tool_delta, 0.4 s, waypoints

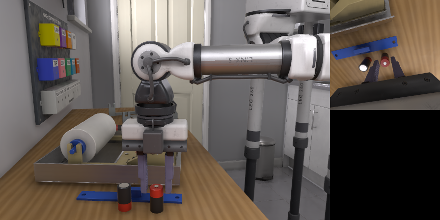R -18 229 464, 0 100 1, 100 0 -8, 33. Base. Camera 278, 0 19 98, 100 1 0

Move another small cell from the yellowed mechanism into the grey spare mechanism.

R524492427500500500500 B500500500
